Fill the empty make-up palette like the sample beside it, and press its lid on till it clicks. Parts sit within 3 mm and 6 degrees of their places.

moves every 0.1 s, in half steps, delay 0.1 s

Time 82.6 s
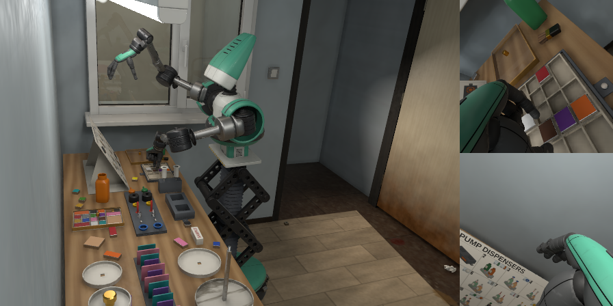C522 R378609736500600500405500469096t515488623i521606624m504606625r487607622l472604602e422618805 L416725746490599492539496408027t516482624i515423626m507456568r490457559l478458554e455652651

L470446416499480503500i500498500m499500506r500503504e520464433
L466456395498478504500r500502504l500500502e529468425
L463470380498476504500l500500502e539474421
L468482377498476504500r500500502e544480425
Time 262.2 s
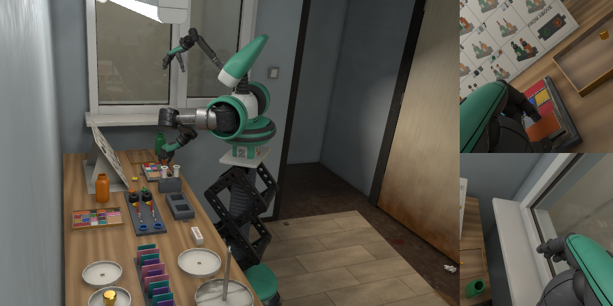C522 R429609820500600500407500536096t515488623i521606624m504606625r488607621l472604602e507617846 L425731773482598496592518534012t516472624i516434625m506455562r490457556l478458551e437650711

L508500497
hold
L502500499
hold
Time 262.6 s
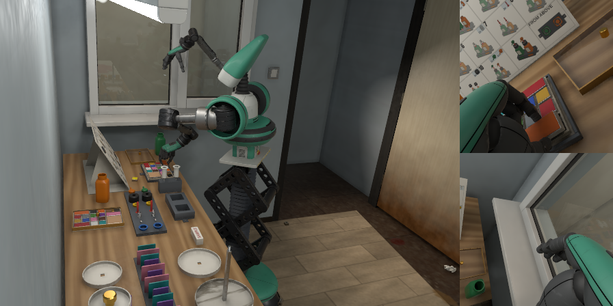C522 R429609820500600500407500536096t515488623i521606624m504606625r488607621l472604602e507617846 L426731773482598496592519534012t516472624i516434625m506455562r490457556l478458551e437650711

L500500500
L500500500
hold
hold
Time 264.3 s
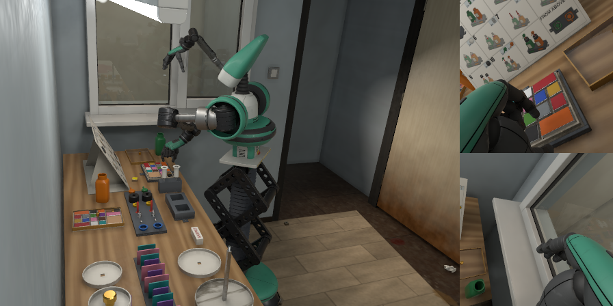C522 R429609820500600500407500536096t515488623i521606624m504606625r488607621l472604602e507617846 L434725770488599496587513547025t515481624i515426625m506456572r490459562l478460556e436650710

L558494475506458484500r500500502
L550496478507464486500m500500501r500500502
L539498483506472491500l501500502
L528500488506480494500r500501501e501510494
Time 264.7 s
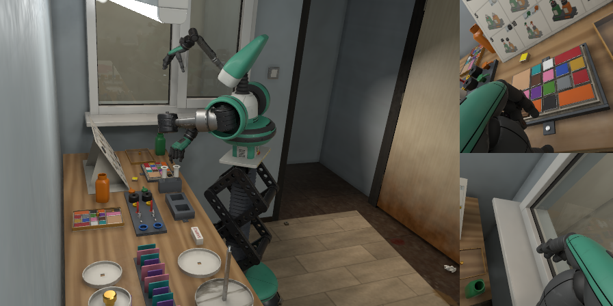C522 R429609820500600500407500536096t515488623i521606624m504606625r488607621l472604602e507617846 L444725765498600499574502568026t515481624i515425625m506456574r490459565l478460558e436655707

L522500493502488496500r500501501
L514498496l500501501
L509498496
hold
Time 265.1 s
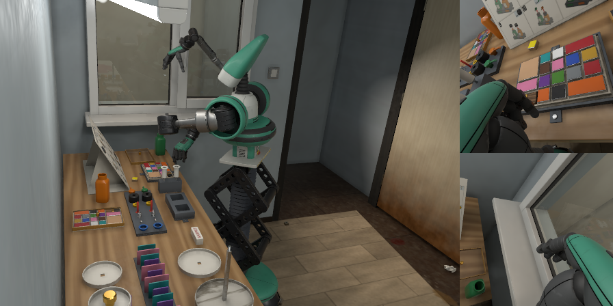C522 R429609820500600500407500536096t515488623i521606624m504606625r488607621l472604602e507617846 L448725764500600500570500572026t515481624i515425625m506456574r490460566l479461560e437656707

L500500500
hold
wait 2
L487494509t500497500i500503500
L471490517500504500500i501502500
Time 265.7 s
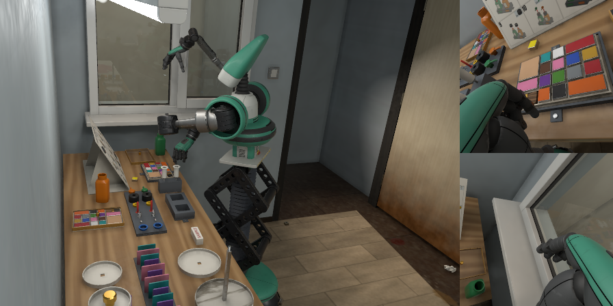C522 R429609820500600500407500536096t515488623i521606624m504606625r488607621l472604602e507617846 L448725764500600500570500572026t515481624i515425625m506456574r490460566l478461560e437656707

L451490531500520500500t500493499i501507499m500500498r500500498l501499498
L435494539500536500500t500499500i500501500m500500501r500501500l501500500
L420498549500552500500t500496499i500504499m500500499r500500499e491462501
L410498556502560499500t500501500i500499500m500500501r500500501l500500501e490460499
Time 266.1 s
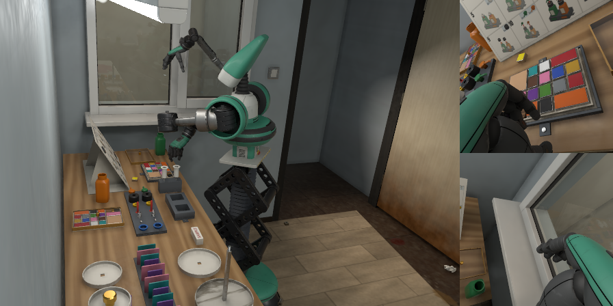C522 R429609820500600500407500536096t515488623i521606624m504606625r488607621l472604602e507617846 L437723771500600500581500559019t515477624i515429625m506457574r490460565l479461559e436651708

L403498560502564499500t500497500i500503500e491464497
L400500560502564499500t500494499i500506499m500500498r500499498l500499498e493474493
L402500559502566499500t501490498i501510498m500500497r500500497e494482492
L403500560503566501500t500504501i500497501m500500501r500500501l500500501e496488493
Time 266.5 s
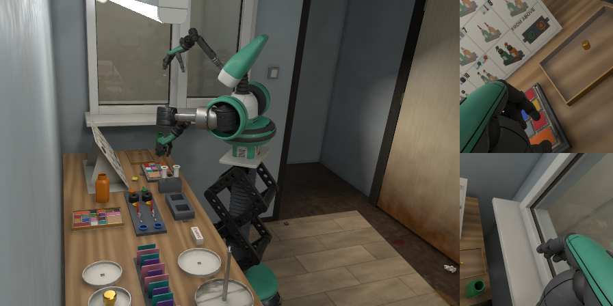C522 R429609820500600500407500536096t515488623i521606624m504606625r488607621l472604602e507617846 L418723783501600499598499520012t515472624i516433624m506457572r490459565l479460558e434645708

L403500560503566501500r500500502l500500501e499496498
L405500559503564501500r500500502e502504506
L413500554503558501500i499498500e506508513
L426506547503550501500t500501500l500501501
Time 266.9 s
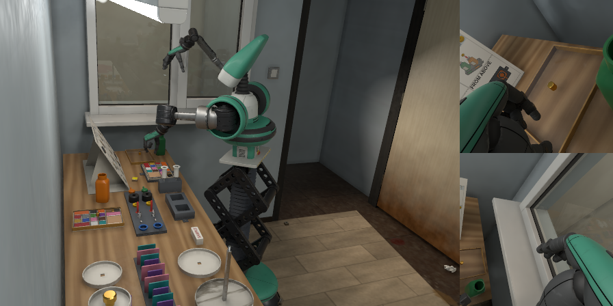C522 R429609820500600501407500536096t515488623i521606624m504606625r488607621l472604602e507617846 L399723795501600499597499476019t515477625i516429626m506457574r490460566l479460559e435645709

L442506536503540501500
L460508527503530501500
L475510517503516501500
L488510511
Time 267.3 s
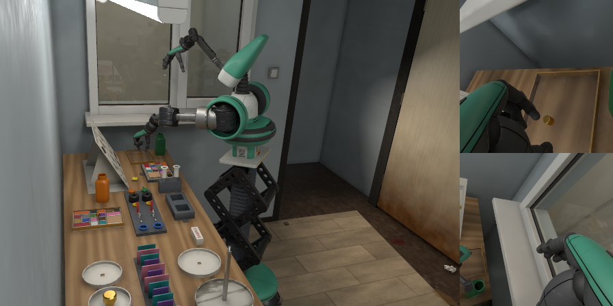C522 R429609820500600500407500536096t515488623i521606624m504606625r488607621l472604602e507617846 L389724801500600499588499452020t515478625i515429625m506457574r490460566l478461560e438649714

L495508503
hold
hold
hold
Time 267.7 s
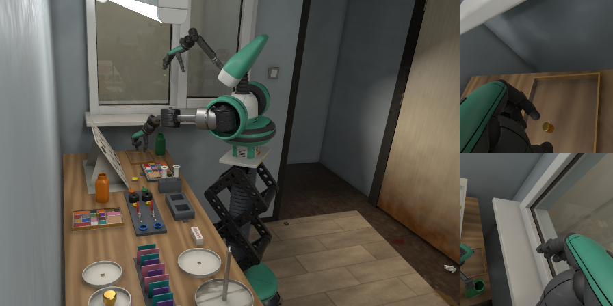C522 R429609820500600500407500536096t515488623i521606624m504606625r488607621l472604602e507617846 L387726802500600500587500451020t515478625i515429625m506457574r490460566l478461560e438650714

L497508507t500494500i500505500
L493518512500496500500e519526521
L493524512t500494500i500505500e524532525
L496524508500496500500t500495500i500505500e521528520
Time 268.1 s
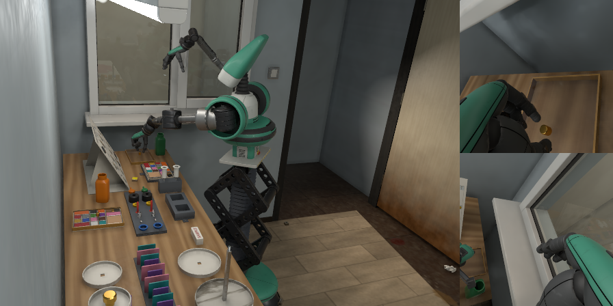C522 R429610820500600500407500536096t515488623i521606624m504606625r488607621l472604602e507617846 L386729804501600500588499453012t515472625i515433625m506457574r490460566l478461560e441654718

L496514505t499495500i500505500e516516513
Lt499495500i500505500e508512504
Lt500495500i501505500
Lt500494500i500505500
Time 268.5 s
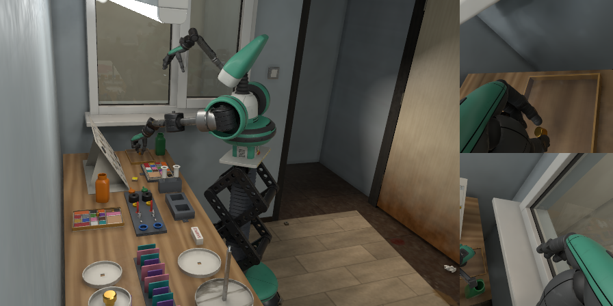C522 R429609820500600500407500536096t515488623i521606624m504606625r488607621l472604602e507617846 L386731804501600500589500453004t515467625i515439626m506457574r490460566l478461560e443656719

L500500500t500500499i500505500
Lt500497499i500503499
Lt501492497i501506497m500500498r500500498l501499498
Li501505498m500500497r500500497
Lt501491498m500500497l501500497
Li501506498m500500497r500500497l500500497
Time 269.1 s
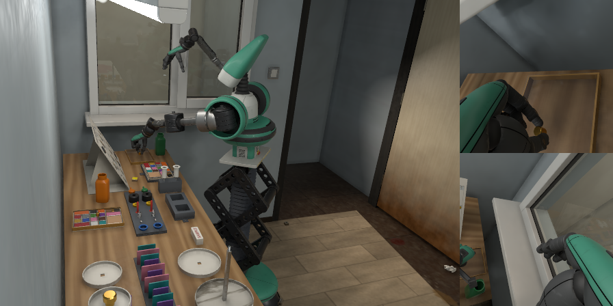C522 R429609820500600500407500536096t515488623i521606624m504606625r488607621l472604602e507617846 L386731804500600500589500454001t515465624i516441625m506456572r490460564l479461558e443657719

Lt501493498i501507498m500500497r500500497
Lt501495498i501506498m500500497r500500497l500500498
Lt500496499i500505499m500500497r500499498l500499498
L501490497
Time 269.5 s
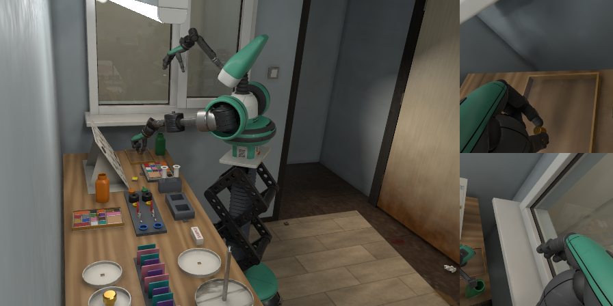C522 R429609820500600500407500536096t515488623i521606624m504606625r488607621l472604602e507617846 L386731804500600500589500453001t515465624i516441625m507456569r490460560l479461555e443657719

L501474494m500500499l500499500e487496480
L502454477i501504499e468488452
L505438453
L510436421499502498500
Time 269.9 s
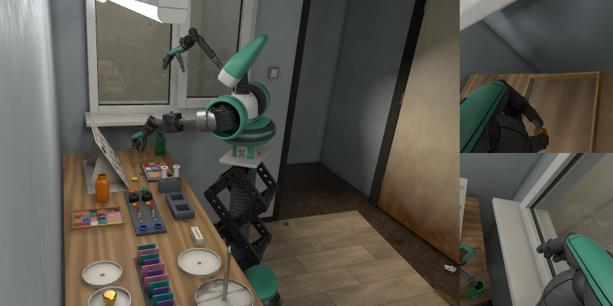C522 R429610820500600500407500536096t515488623i521606624m504606625r488607621l472604602e507617846 L386725802500600500589500454001t515465625i516441626m507456567r490459560l478460555e437654711

L518446391499502496500
L533464374500502493500t501494498i500505498m500500501
L550480370500502493500t501493498i500507498m499500500e480480355
L571492380498502494500t502492498i501507498m500500499l500500499e494482369
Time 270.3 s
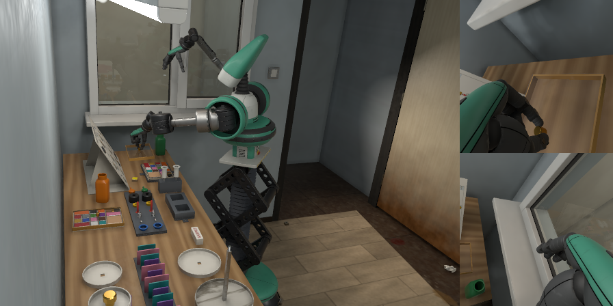C522 R429609820500600500407500536096t515488623i521606624m504606625r488607621l472604602e507617846 L391716781502600501588498452001t515465624i516441625m507456568r490459560l478459555e429649683

L591500391498502494500t501492498i501508498m500500498r499499499e506488383
L600508411498504494500r499499498l500500498e513498405
L595514429498502494500m500500498e516504427
L579520449498502494500e514508452
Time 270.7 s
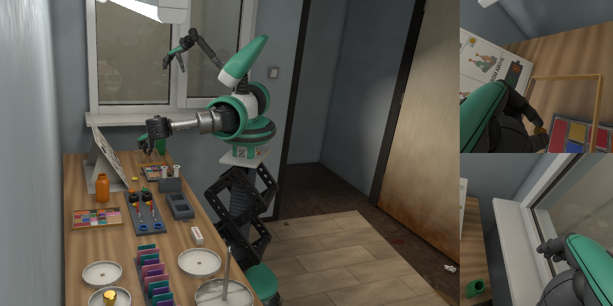C522 R429609820500600500407500536096t515488623i521606624m504606625r488607621l472604602e507617846 L407716761504600501587497451001t515465625i516442626m506456566r490458558l478459553e431648663

L559526465e512510471
L535526481
L518522491
L507514496499500498500
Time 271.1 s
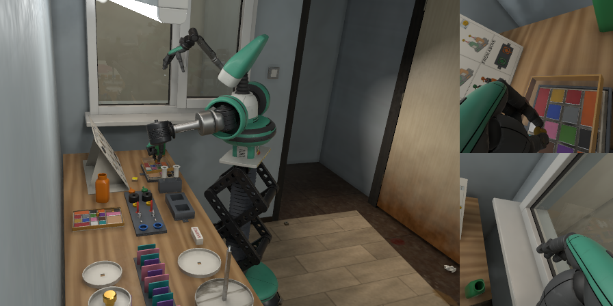C522 R429609820500600500407500536096t515488623i521606624m504606625r488607621l472604602e507617846 L418721755506600500587495450001t515465625i516442626m506456565r490458558l478459553e433650659

hold
hold
hold
L500500500501498504500
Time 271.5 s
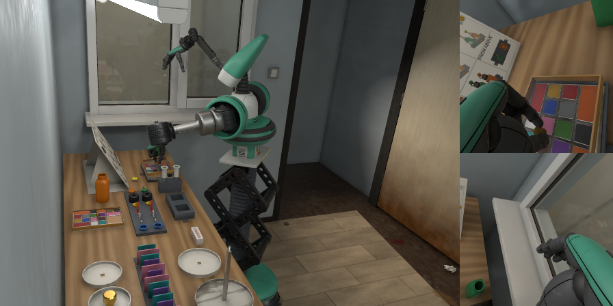C522 R429609820500600500407500536096t515488623i521606624m504606625r488607621l472604602e507617846 L418722754507600499587494450001t515465625i516442626m506456565r490458558l478459553e433651659

L501500502500496507500
L501504502500496507500
L500506500
L500512500
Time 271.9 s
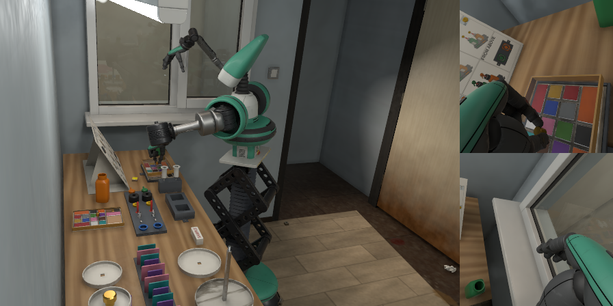C522 R429609820500600500407500536096t515488623i521606624m504606625r488607621l472604602e507617846 L418723754503600500588497452001t515465625i516442626m506456565r490458558l478459553e433652660

L500512500
L500512500
L502508499
L506504498
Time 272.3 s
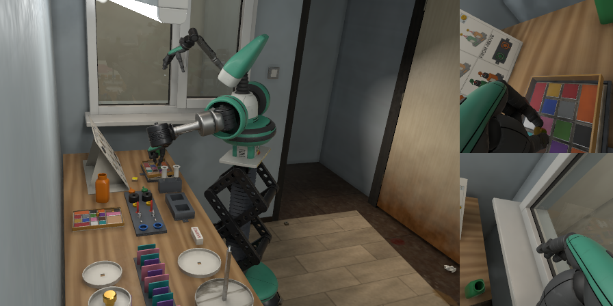C522 R429609820500600500407500536096t515488623i521606624m504606625r488607621l472604602e507617846 L418725754503600500588497452001t515465625i516442626m506456565r490458558l478459553e433653660

L508500497
L508500497501500502500
L504502499
L503506501501500504500
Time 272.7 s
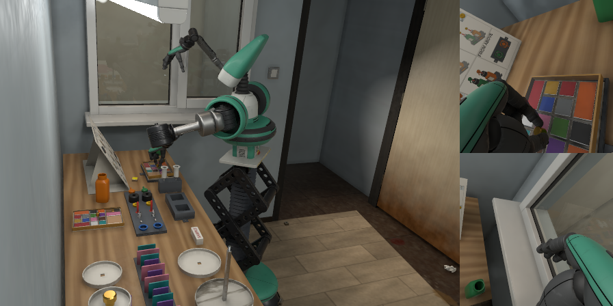C522 R429609820500600500407500536096t515488623i521606624m504606625r488607621l472604602e507617846 L419726754502600500588498452001t515464625i516441626m506456565r490458558l478459553e434654659

L502508499502500506500
L503508498503500508500
L503508498502500506500
L501508502501500504500
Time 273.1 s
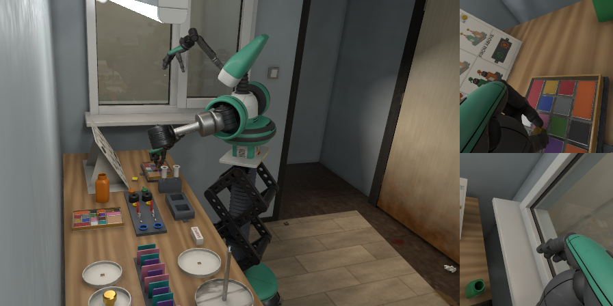C522 R429609820500600500407500536096t515488623i521606624m504606625r488607621l472604602e507617846 L419728754498600501588502452001t515464625i516441626m506456565r490458558l478459553e434655659

L497504502
L494502502
L494502502
L494502502
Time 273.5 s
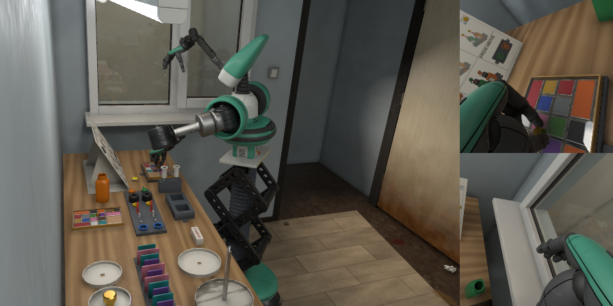C522 R429609820500600500407500536096t515488623i521606624m504606625r488607621l472604602e507617846 L419728754497600502588504452001t515465625i516443626m506456565r490458558l478459553e434656660

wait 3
L498504501
L500506500
L500510500
L499512498
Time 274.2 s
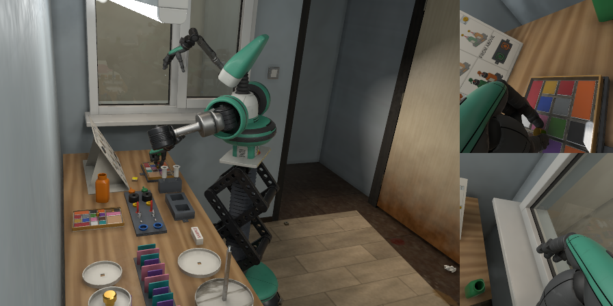C522 R429609820500600500407500536096t515488623i521606624m504606625r488607621l472604602e507617846 L419728754497600502588504452001t514466625i516443625m506456565r490458558l478459553e434656660

L499512498
L499514498t503491498i501505498m500499500l501499499
L497518499e497502507
L497520499
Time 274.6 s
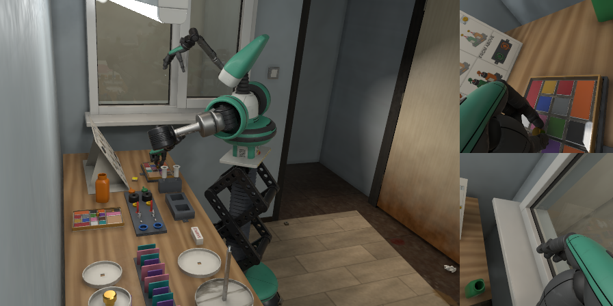C522 R429609820500600501407499536096t515488623i521606624m504606625r488607621l472604602e507617846 L419729754497600502588504452001t514465625i516443625m507456565r490458558l478459552e434656660

L496522498t502491497
L496524498
L496526498
L496524498498498501500
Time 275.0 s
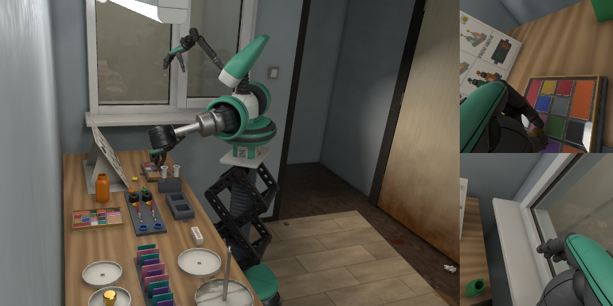C522 R430609819499600501407499536096t515488623i521606624m504606625r488607621l472604602e507617846 L419729755497600502588504452001t513465624i516444625m507455565r490458558l479459552e434656660

hold
hold
L496518498
L495510496
L496504498
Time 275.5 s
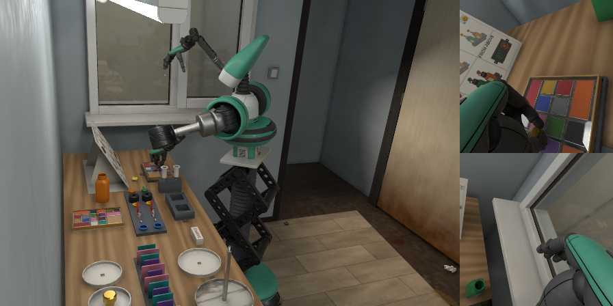C522 R429609820500600501407499536096t515488623i521606624m504606625r488607621l472604602e507617846 L419729755497600501588504453000t513465624i516444625m507455565r490458558l479459552e434656661

L496498498
hold
L496498501
hold
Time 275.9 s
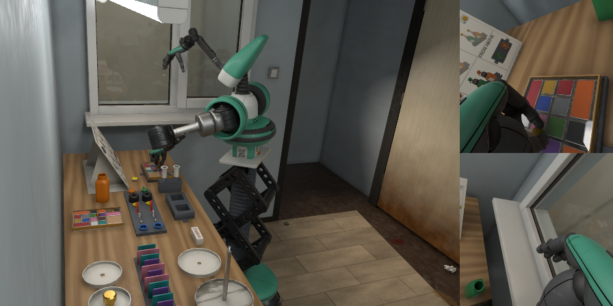C522 R429609820500600500407500536096t515488623i521606624m504606625r488607621l472604602e507617846 L419729755497600501588503453001t514465624i516444625m507455565r490458558l479459552e434656660

L495498503
hold
hold
Lt501491498
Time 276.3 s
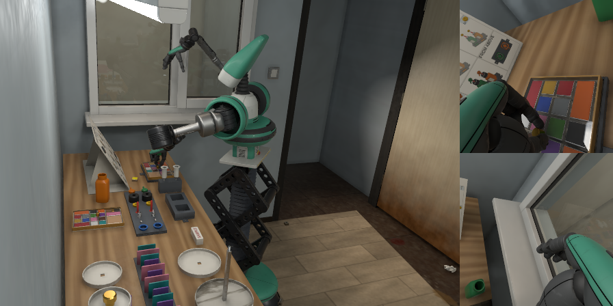C522 R429609820500600500407500536096t515488623i521606624m504606625r488607621l472604602e507617846 L419729755497600501588504453001t513466625i517445625m507455565r490458558l479459552e434656661

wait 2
L496502501
L496504501
L497506499
L496510501
L496512501
L496514501t502490498i500503499
L494518499
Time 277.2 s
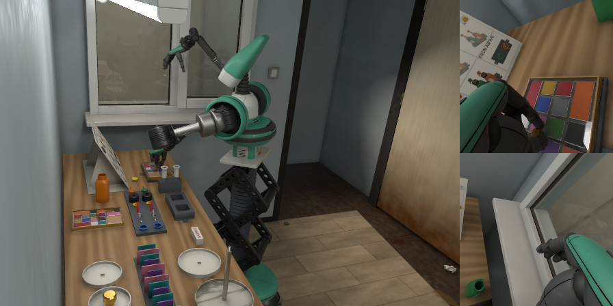C522 R429609820500600501407499536096t515488623i521606624m504606625r488607621l472604602e507617846 L419729755497600502588504453000t512465624i516445624m507455565r490458558l479459552e434656661

L494520499
L493522497t504491498i501503499
L493526497
hold
Li500503499
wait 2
L493518497
L493512497
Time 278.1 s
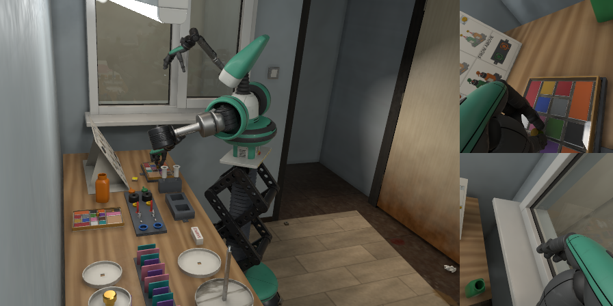C522 R430609820499600501407499536096t515488623i521606624m504606625r488607621l472604602e507617846 L419729755497600501588503453000t512465624i517446624m507455565r490458558l479459552e434656661

L493504497
L494500499
L496498501t503491498
L497498502
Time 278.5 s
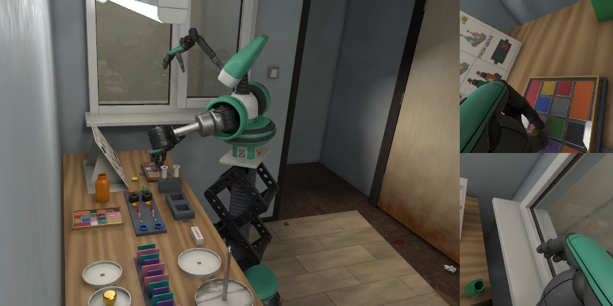C522 R429609820500600500407500536096t515488623i521606624m504606625r488607621l472604602e507617846 L419729755497600501588503453000t513465625i517446624m507455565r490458558l479459552e434656661

hold
L496500505
Lt500492497
hold
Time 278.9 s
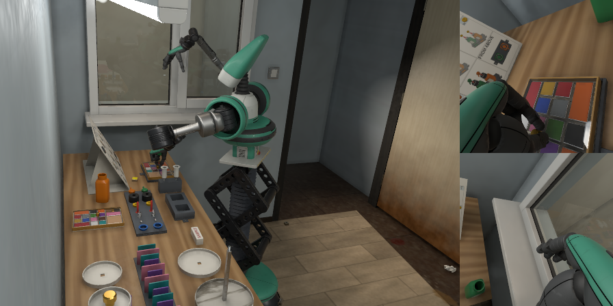C522 R429609820500600500407500536096t515488623i521606624m504606625r488607621l472604602e507617846 L419729756497600501588504453000t515463624i517448623m507455565r490458558l479459552e434656661

Lt500493498i500501500
Li500501500
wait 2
L497502499t500493498e498494501
L497504499
L497506499
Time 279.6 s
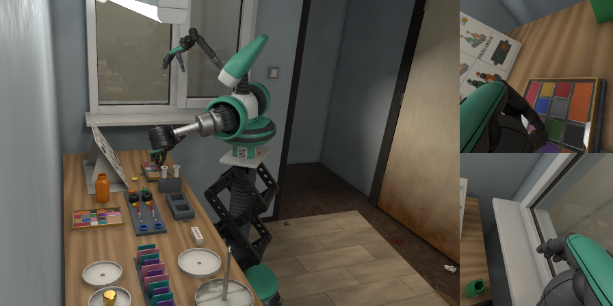C522 R429609820500600500407500536096t515488623i521606624m504606625r488607621l472604602e507617846 L419729756497600501588504453000t516461624i517448624m507455565r490458558l479459552e433656662

L496508498
L494512499i500502499
L494514499
L494516499
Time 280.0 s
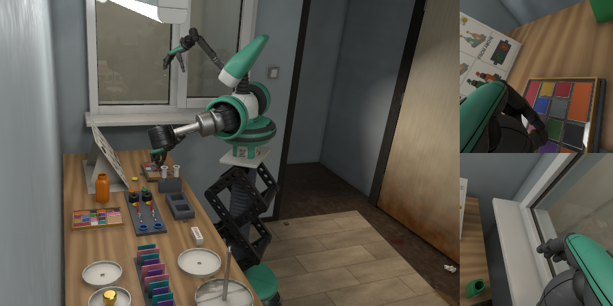C522 R429609820500600501407499536096t515488623i521606624m504606625r488607621l472604602e507617846 L419729756496600502588504453000t515461624i517449623m507455565r490458558l479459552e433656662

L496520498i500501500
L494522499
hold
L496502501500500500500
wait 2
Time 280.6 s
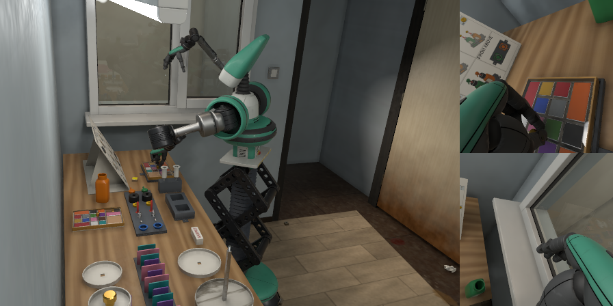C522 R429609820500600500407500536096t515488623i521606624m504606625r488607621l472604602e507617846 L419729756497600502588504453000t515461624i517448624m507455565r490458558l479459552e434656662

Li500502499
hold
hold
L498498501
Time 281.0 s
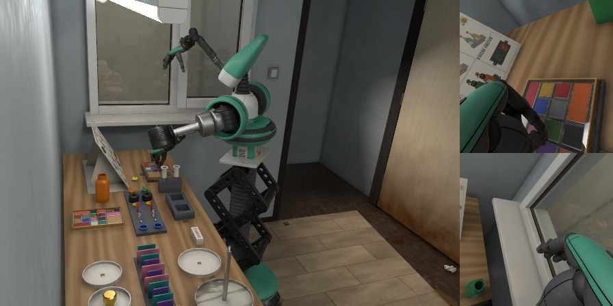C522 R429609820500600500407499536096t515488623i521606624m504606625r488607621l472604602e507617846 L419729756497600502588504453000t515461624i517448624m507455565r490458558l479459552e434656662

L498492501
L497484499
L499480498t500497499i500499500l500500501
L499486498t499502501i499495502m500501504r500501503l500502504
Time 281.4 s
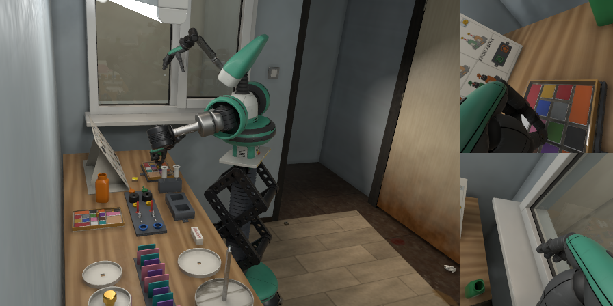C522 R429609820500600500407500536096t515488623i521606624m504606625r488607621l472604602e507617846 L419726756496600502588504453000t516460624i517447624m507455565r490458558l479459552e433655661

Lt500498501i500500502m500501510r501502508l500502508
L500500500
Lt500496500i501505500
Lt500495498i501505498m499500500l501500500
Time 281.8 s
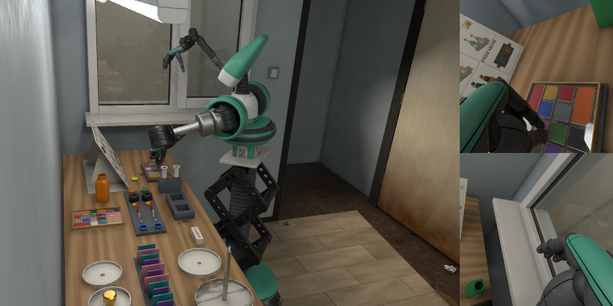C522 R429609820500600500407500536096t515488623i521606624m504606625r488607621l472604602e507617846 L419726756496600502588504453000t515459625i517446626m507456574r491460565l478461560e433655661

L501500502t500492497i501509497m500500497r500500497l501500497
L503500505t500494498i500505498
L504502507t500496500i500501500m500500497
L504506507t500497499i500499500m500501500r499499501l500500501
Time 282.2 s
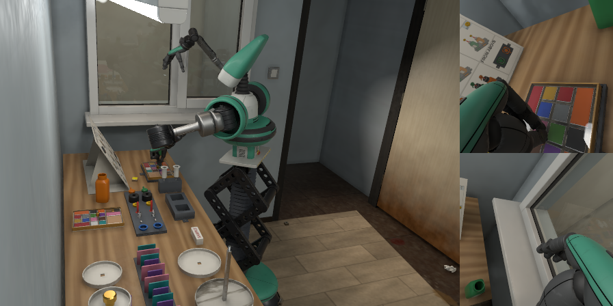C522 R429609820500600500407500536096t515488623i521606624m504606625r488607621l472604602e507617846 L420726757497600502588504453000t515461625i517450625m506456571r491460563l479461557e433655662

L503510505m500500502r499500502
L501512502t501495498i501503499m500500502
L500512500t500496499i500501500
L500510500t500497499
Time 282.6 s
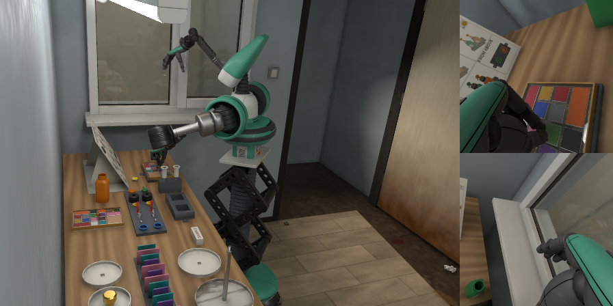C522 R429609820500600500407500536096t515488623i521606624m504606625r488607621l472604602e507617846 L420728757497600502588504453000t515461625i517449625m506456573r490460565l479461558e433657663

L502508499t500496499l500500501
L502508499t501493498i501505499m500500499r500499499l500500499
L500510500t501490497i501508497m500500497r500499498l500500497
L499514498r500500497
